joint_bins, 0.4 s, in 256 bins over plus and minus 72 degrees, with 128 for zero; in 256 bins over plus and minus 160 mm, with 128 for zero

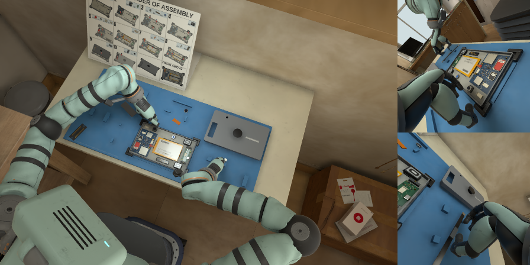R joints 100 70 -93 138 86 -109 148, 446 -201 35, 3 -9 -100, 94 -33 6, 14, tips 14 21 91, 15 59 92, 6 36 62. L joints 70 38 -37 80 131 -109 -21, 532 84 38, -1 0 -100, 26 97 0, 20, tips 13 -17 91, 14 -62 92, 5 -37 62. Torso joints 195. Base. Camera 197 -206 996, 35 10 -93, 36 -93 3

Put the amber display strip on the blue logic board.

127 129 128 129 127 128 128 45 128 128 128 128 128 128 128 128 128 145 104 124 92 117 132 118 67 128 128 128 128 128 128 128 128 128 128 128 128 128
